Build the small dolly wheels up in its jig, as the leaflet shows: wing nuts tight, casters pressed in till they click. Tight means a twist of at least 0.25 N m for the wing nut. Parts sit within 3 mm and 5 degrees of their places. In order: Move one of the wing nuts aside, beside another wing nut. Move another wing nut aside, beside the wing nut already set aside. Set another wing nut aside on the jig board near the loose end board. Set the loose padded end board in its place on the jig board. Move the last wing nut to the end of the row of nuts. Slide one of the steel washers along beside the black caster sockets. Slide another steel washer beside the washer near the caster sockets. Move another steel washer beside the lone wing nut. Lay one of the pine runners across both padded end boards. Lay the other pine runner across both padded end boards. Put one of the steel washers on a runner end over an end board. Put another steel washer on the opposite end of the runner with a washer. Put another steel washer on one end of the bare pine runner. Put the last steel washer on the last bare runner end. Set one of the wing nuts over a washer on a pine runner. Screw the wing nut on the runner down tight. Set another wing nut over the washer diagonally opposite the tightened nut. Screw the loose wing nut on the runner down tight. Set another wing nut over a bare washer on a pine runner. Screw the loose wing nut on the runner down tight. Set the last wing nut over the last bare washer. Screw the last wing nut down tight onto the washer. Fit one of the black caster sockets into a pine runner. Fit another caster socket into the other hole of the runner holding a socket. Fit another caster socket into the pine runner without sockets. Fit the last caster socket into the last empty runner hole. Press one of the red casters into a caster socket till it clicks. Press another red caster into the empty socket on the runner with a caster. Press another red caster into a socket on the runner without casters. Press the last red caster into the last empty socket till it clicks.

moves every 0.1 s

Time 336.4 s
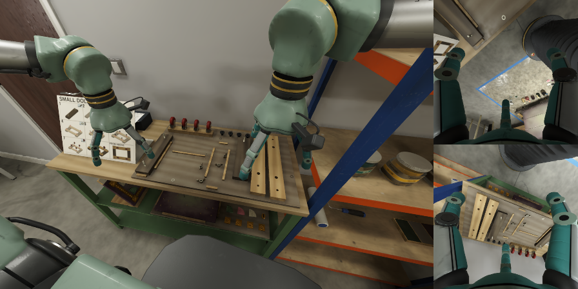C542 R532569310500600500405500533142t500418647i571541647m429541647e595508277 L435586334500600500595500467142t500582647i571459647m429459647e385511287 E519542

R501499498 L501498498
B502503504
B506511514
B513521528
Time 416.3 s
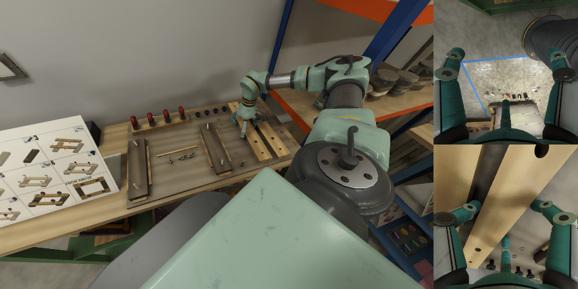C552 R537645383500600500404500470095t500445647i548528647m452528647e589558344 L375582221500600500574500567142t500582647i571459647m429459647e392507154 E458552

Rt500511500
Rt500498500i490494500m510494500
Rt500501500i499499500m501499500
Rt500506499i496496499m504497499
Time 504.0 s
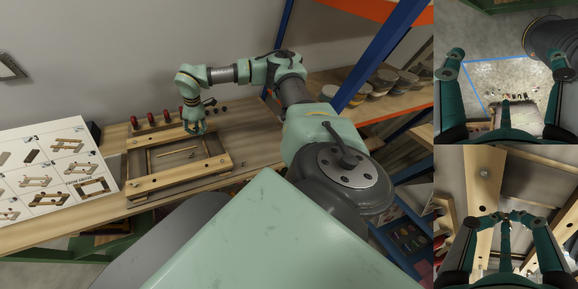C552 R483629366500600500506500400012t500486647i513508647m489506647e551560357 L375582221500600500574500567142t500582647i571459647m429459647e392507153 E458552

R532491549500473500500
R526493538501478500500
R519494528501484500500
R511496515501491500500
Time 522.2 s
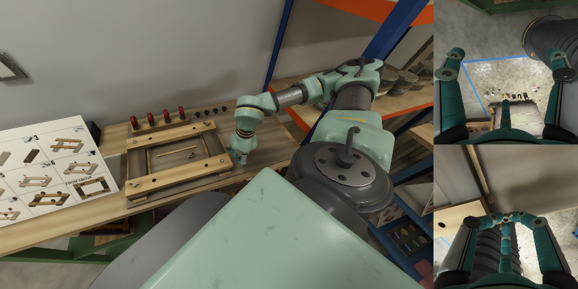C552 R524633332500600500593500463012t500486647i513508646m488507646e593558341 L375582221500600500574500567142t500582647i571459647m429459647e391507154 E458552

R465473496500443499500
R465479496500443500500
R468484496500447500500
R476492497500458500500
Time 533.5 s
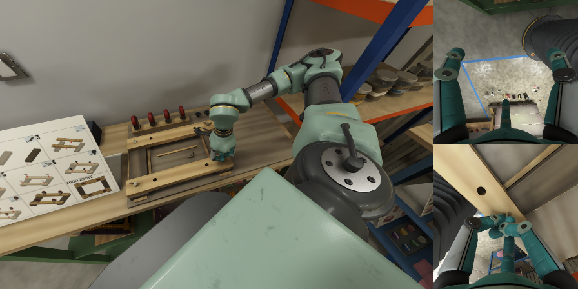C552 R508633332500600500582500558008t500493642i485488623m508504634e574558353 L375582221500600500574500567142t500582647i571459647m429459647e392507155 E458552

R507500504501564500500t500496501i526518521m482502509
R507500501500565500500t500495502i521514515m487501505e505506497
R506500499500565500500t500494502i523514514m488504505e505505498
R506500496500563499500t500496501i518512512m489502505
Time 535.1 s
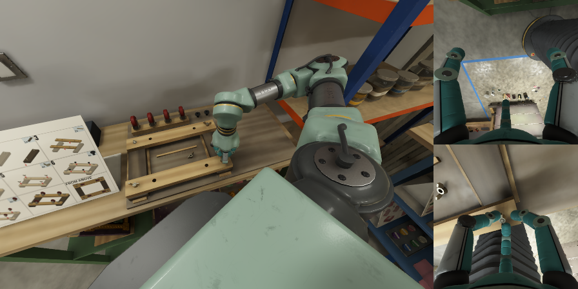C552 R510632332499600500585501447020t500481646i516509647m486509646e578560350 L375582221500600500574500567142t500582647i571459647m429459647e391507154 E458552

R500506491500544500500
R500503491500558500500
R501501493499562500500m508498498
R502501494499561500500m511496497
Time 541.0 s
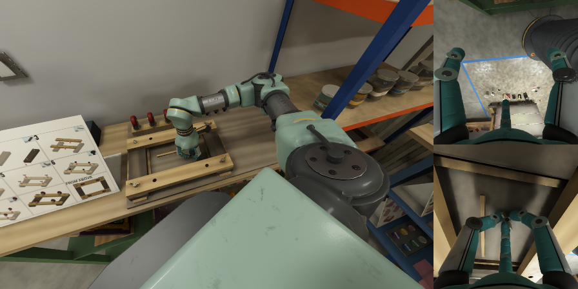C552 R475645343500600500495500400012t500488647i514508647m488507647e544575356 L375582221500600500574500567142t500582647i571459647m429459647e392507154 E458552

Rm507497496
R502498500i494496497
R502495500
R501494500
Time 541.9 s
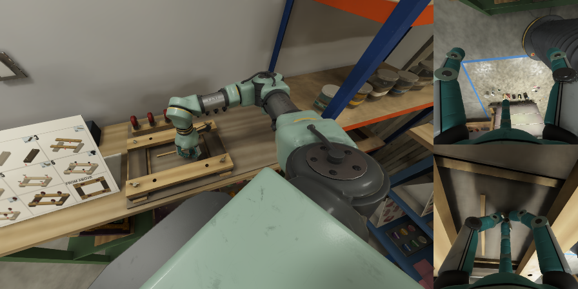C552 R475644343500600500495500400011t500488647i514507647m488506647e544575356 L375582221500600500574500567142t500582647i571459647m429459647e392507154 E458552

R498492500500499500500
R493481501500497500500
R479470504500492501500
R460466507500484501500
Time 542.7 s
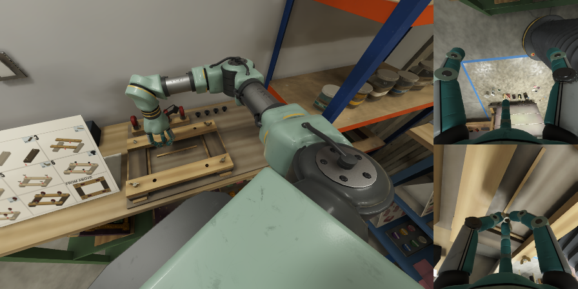C552 R446629349500600500534500406011t500488647i514508647m488507647e519564355 L375582221500600500574500567142t500582647i571459647m429459647e392507154 E458552

R423490513500470500500
R428492512500472501500
R438495511500475501500
R451496509501480501500
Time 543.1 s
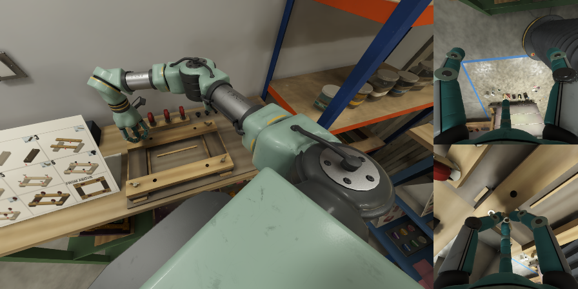C552 R423627353501600499560499420011t500488647i514508647m488507647e493560345 L375582220500600500574500567142t500582647i571459647m429459647e393507153 E458552

R466498507501486501500
R483499504501492501500
hold
hold
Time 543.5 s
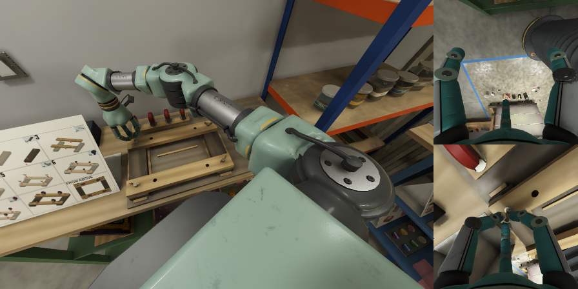C552 R414627355500600500570500428011t500488647i514508647m488507647e483559337 L376582221500600500574500567142t500582647i571459647m429459647e393507154 E458552

hold
R502499499
hold
hold
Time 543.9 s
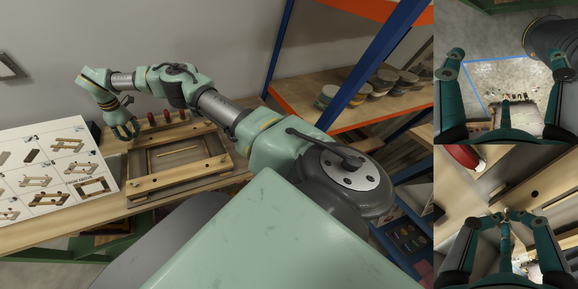C552 R414627355500600500570500428011t500488647i514508647m488507647e482559337 L375582220500600500574500567142t500582647i571459647m429459647e393507153 E458552

hold
hold
hold
R503504500
R504510500
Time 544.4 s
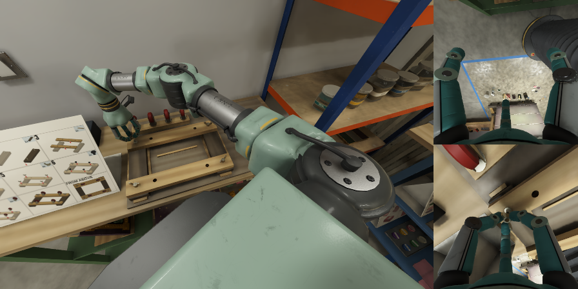C552 R414628355500600500570500428011t500488647i514508647m488507647e482560337 L375582221500600500574500567142t500582647i571459647m429459647e393507154 E458552

R504513500
R503511500
R502506500
hold
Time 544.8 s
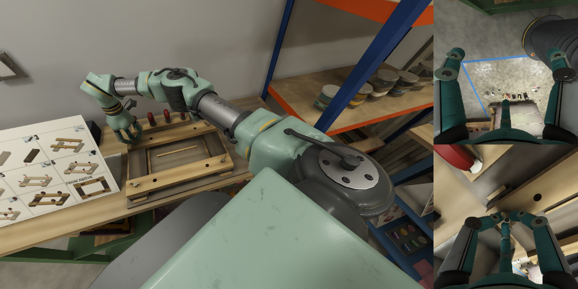C552 R414632355500600500570500428011t500488647i514508647m488507647e482562337 L375582221500600500574500567142t500582647i571459647m429459647e393507153 E458552

hold
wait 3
R503499500
hold
hold
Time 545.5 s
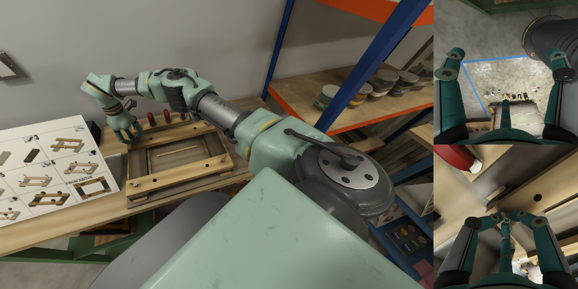C552 R414632355500600500570500428011t500488647i514508647m488507647e482563337 L375582221500600500574500567142t500582647i571459647m429459647e393507154 E458552

hold
R503500500
R503501500t500502499i495497498m506499498
Rt500501499i498499499m502500499
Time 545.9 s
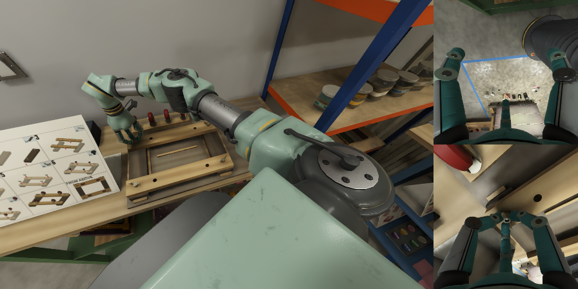C552 R415632355500600500570500428012t500488647i513508647m488507647e483563337 L375582221500600500574500567142t500582647i571459647m429459647e393507154 E458552

Rt500499500i501500500m499500500
Rt500498500i502502500m499501500
Rt500496500i503502500m498502500
Rt500495500i504503500m497502500
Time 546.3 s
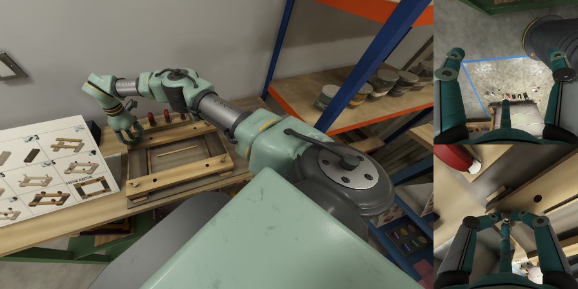C552 R415632355500600500570500428018t500485647i516510647m485508647e483563337 L376582221500600500574500567142t500582647i571459647m429459647e393507154 E458552

R502499499t500487500i510506500m490507499
Rt500485500i512506500m485510499
Ri508504500m488507499
Rm495503500
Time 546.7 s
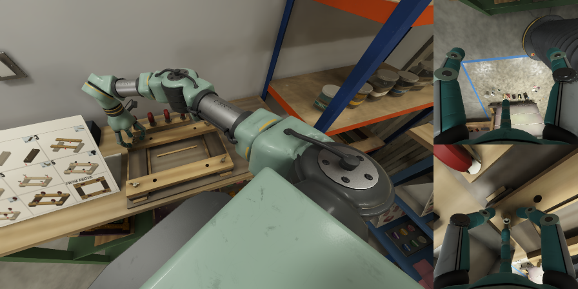C552 R415633355500600500570500428046t500470647i526515647m472516646e483563337 L375582220500600500574500567142t500582647i571459647m429459647e393507154 E458552

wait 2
R503498499
R507496495
R512494493
R521494498500497501500
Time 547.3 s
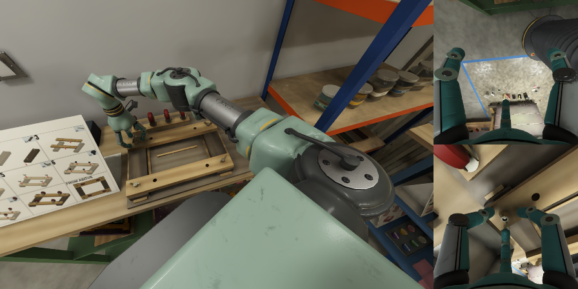C552 R415632354500600500570500428046t500469647i526515647m473516647e485562339 L375582221500600500574500567142t500582647i571459647m429459647e393507154 E458552

R527496504500493500500
R531498500500491500500
R530499489499490500500
R519500477499490500500t500503499
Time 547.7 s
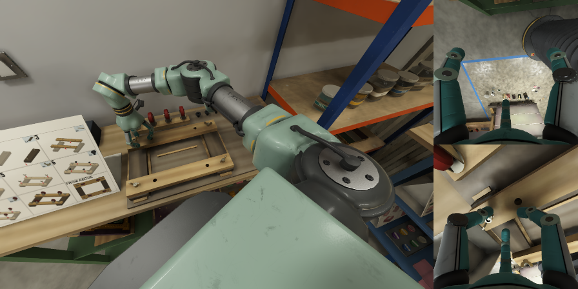C552 R425631353500600500576501435048t500466647i526515647m473516647e495561346 L376582221500600500574500567142t500582647i571459647m429459647e393507153 E458552

R506499471499490500500
R488499474500490500500t500504499
R477499483500490500500t500504499
R472499500500490500500
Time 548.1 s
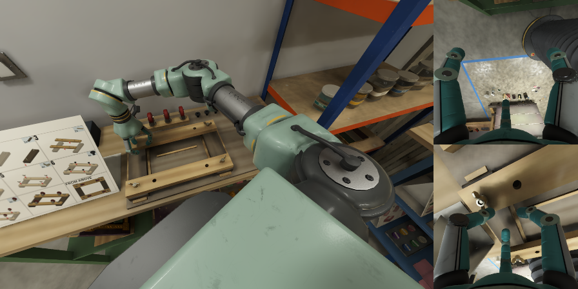C552 R423631345500600500583500444045t500471646i526515647m473516647e493561345 L375582220500600500574500567142t500582647i571459647m429459647e392507153 E458552

R474499515500490500500
R486499528500490500500t500497501
R500499534500490500500
R517499531500490500500t500495502
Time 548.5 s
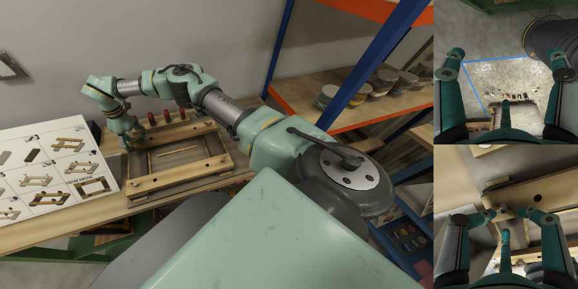C552 R417632351500600500589500454043t500473646i526515647m473516647e486561340 L375582221500600500574500567142t500582647i571459647m429459647e393507154 E458552

R529499522501490501500t500495501
R534499505501491501500
R533499490500491500500
R521499476500491500500
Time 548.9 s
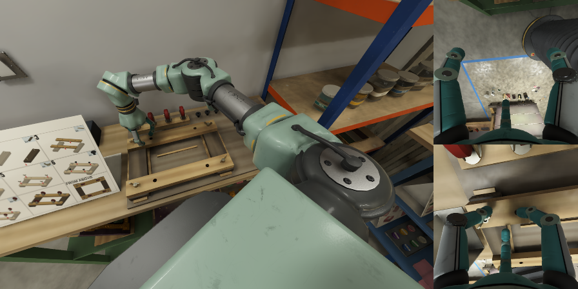C552 R426632356499600500594501466049t500464647i526515647m473516647e496560346 L376582220500600500574500567142t500582647i571459647m429459647e393507153 E458552

R507499471500490500500t500504499
R489499473500490500500t500505499
R477499482499490500500t500505499
R471499498499490500500t500503500
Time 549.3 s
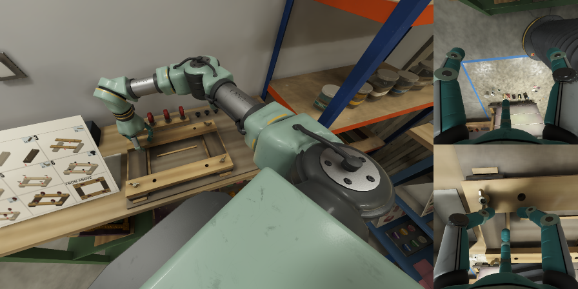C552 R424632348500600500597501477045t500471646i526515647m473516647e494560346 L375582220500600500574500567142t500582647i571459647m429459647e392507153 E458552

R473499513500490500500
R484499526500490500500t500497501
R497499533500490500500t500495501
R514499531500490500500t500495501
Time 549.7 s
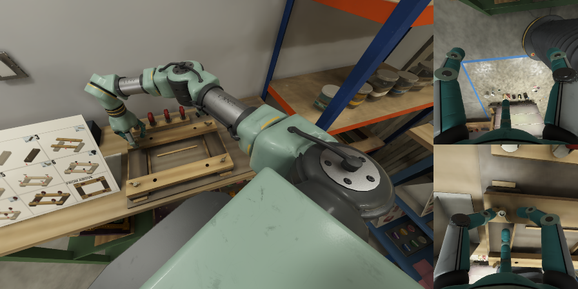C552 R418632355500600499599500490044t500471646i526515647m473516647e486560340 L375582221500600500574500567142t500582647i571459647m429459647e393507154 E458552

R526499524501490500500t500496501
R533499508501490501500
R532499493500490501500
R522499478500490500500t500503499e521502512
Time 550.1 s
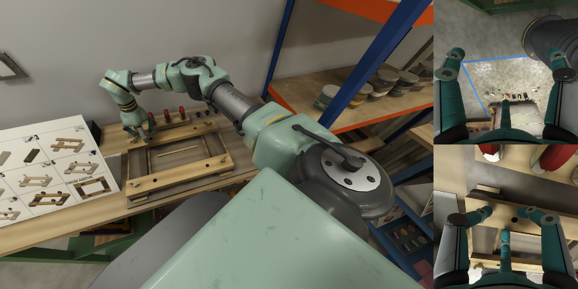C552 R426632359499600500600501502049t500465648i526515647m473516647e496559346 L376582221500600500574500567142t500582647i571459647m429459647e393507153 E458552

R508499472500491500500t500504499
R490499472500490500500t500505499
R478499480500490500500
R471499495499490499500
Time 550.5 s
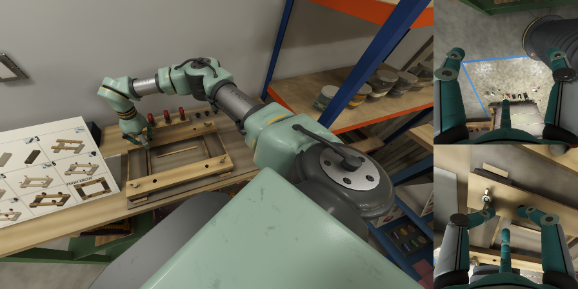C552 R425633351499600500599501514044t500472646i526515647m473516647e495560346 L375583220500600500574500567142t500582647i571459647m429459647e392507153 E458552

R471499511500490500500
R480499525500490500500t500497501
R494500533500490501500t500495501
R511499532500490500500
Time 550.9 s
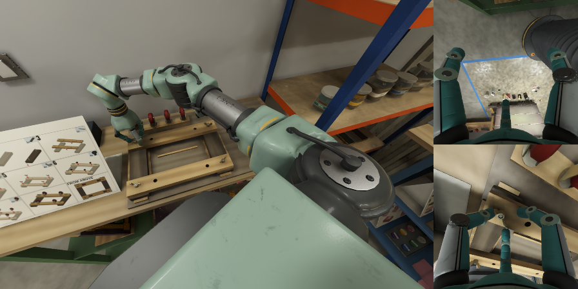C552 R417633357500600500597500526045t500470647i526515647m473516647e485561339 L375583221500600500574500567142t500582647i571459647m429459647e392507154 E458552

R524499525500490500500t500498500
R531499509501491500500
R532499494501491501500
R522499479500490501500t500503500
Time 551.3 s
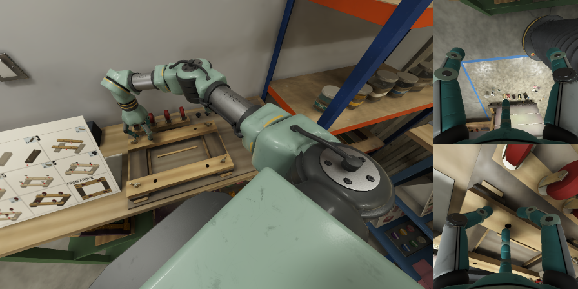C552 R424633363500600500593500536049t500465647i526515647m473516647e494560345 L376583221500600500574500567142t500582647i571459647m429459647e393507153 E458552

R509498471500490500500t500504499
R491498472500490500500t500504499
R478499478500490499500
R470499494499490500500
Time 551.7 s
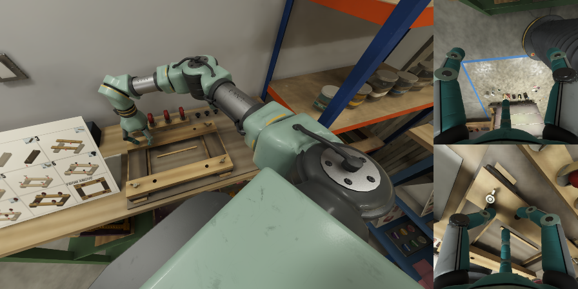C552 R424633354500600500588500548044t500472645i526515647m473516647e493559345 L375583220500600500574500567142t500582647i571459647m429459647e392507153 E458552

R470500508499490500500t500497501
R481499522500490500500
R494499528501491500500t500496502
R502498523501494501500t500497501
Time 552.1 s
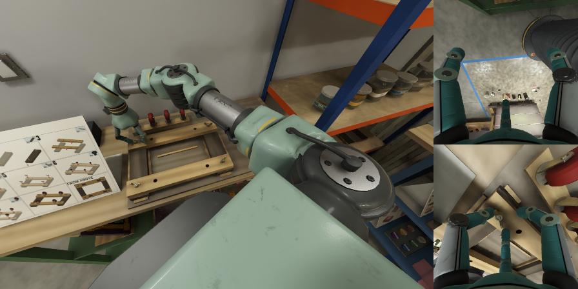C552 R417633359500600500581500558046t500469647i526515647m473516647e483561338 L375583221500600500574500567142t500582647i571459647m429459647e392507154 E458552

R505499513
R504499504 L503498500
R503499501500500500500
Rt500503499
